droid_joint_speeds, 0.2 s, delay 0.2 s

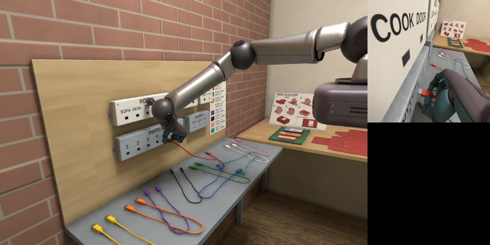R joints 7 92 59 67 63 -91 -5, 673 85 981, 49 -8 -87, -13 -99 2, 4, tips 18 33 107, 19 58 109, 6 46 62, -10 44 55, -22 42 50. Torso joints 917. Base. Camera 79 723 1278, 61 -76 -24, -79 -62 -4

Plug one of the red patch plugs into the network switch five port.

[0.00, 0.00, 0.00, 0.00, 0.00, 0.00, 0.00, 1.00, 0.004, 0.010, -0.004, 0.004, -0.013, -0.008, 0.000, 0.000, 0.000, 0.000, 0.000, 0.000, 0.000, 0.000, 0.000, 0.000, 0.000, 0.000, 0.00]
